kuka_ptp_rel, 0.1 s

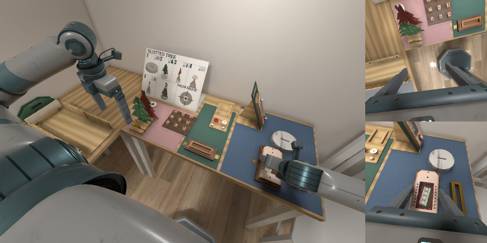R joints 70 41 -103 126 -156 78 93, 578 -158 49, 60 5 -80, 8 -100 0, 83. L joints -14 80 34 139 99 -111 46, 325 461 263, 0 0 -100, 0 -100 0, 128. Torso joints 750. Base. Camera 121 41 669, 56 33 -76, 51 -86 0

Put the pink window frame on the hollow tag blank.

R: PTP_REL {A1 -0.23, A2 -0.08, A3 -0.02, A4 -0.23, A5 -0.22, A6 -0.13, A7 0.00}
R: GRIP(78.3)
